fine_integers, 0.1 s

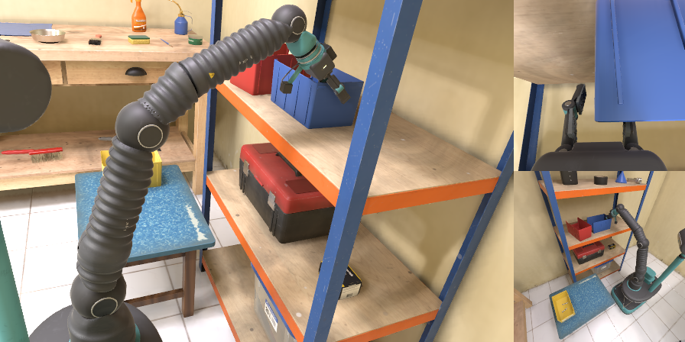R 125 -606 1044, 1 -72 -69, 100 1 0, 46. Camera -686 -4 1324, 79 -39 -47, -39 -91 11
12451,-60618,104397,17406,17526,-7388,4598

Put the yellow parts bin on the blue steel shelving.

12468,-59911,105278,17405,17528,-7391,4600
